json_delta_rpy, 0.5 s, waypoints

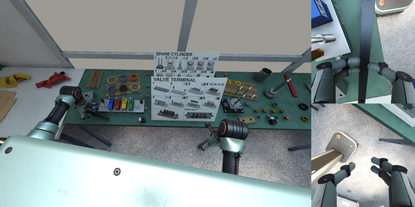R 307 -231 123, 0 0 -100, 64 -77 0, 36, tips 0 -27 145, 12 27 147, -12 26 147. L 406 486 44, 1 1 -100, -98 19 -1, 14, tips 0 18 129, 12 -13 131, -12 -13 131. Base. Camera 118 14 788, 50 8 -86, 17 -99 0

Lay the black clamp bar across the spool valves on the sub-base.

{"right": {"position": {"x": 0.4, "y": -0.4, "z": -0.1}, "rotation": {"roll": 0.0, "pitch": 0.1, "yaw": 0.0}, "grip": 0.28, "thumb": {"thumb_x": 0.0, "thumb_y": 0.2, "thumb_z": 0.5}, "index": {"index_x": 0.0, "index_y": -0.1, "index_z": 0.1}, "middle": {"middle_x": 0.0, "middle_y": -0.1, "middle_z": 0.1}}, "left": {"position": {"x": -3.1, "y": -7.7, "z": 61.8}, "rotation": {"roll": -0.4, "pitch": 0.9, "yaw": -59.3}, "grip": 0.00, "thumb": {"thumb_x": 0.0, "thumb_y": -22.5, "thumb_z": -15.9}, "index": {"index_x": 0.0, "index_y": 19.8, "index_z": -13.5}, "middle": {"middle_x": 0.0, "middle_y": 20.0, "middle_z": -12.9}}, "base": {"forward": 0.0, "left": -0.1, "turn_left": 0.0}}
